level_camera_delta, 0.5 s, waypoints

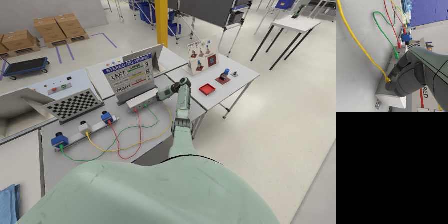R -67 692 644, -41 77 49, -82 -7 -57, 0, tips 19 43 148, 22 68 150, 8 54 76, -14 52 67. Base. Head 34 54. Camera 748, 0 81 59, 100 0 0

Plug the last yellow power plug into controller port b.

R495501506500501500500t504533486i505468484m500500500r500499501 B500500500
